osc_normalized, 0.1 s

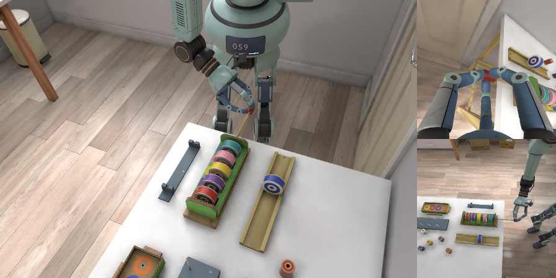R 396 25 54, 42 73 -54, 89 -45 8, 12, tips 0 -12 144, 14 6 145, -14 6 145. Camera 1127 25 757, -64 -12 -76, -11 99 -6

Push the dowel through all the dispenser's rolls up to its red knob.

[0.070, -0.021, 0.002, 0.002, -0.009, -0.020, 1.00, 0.000, 0.000, 0.000, 0.000, 0.000, 0.000, 0.000, 0.000, 0.000]
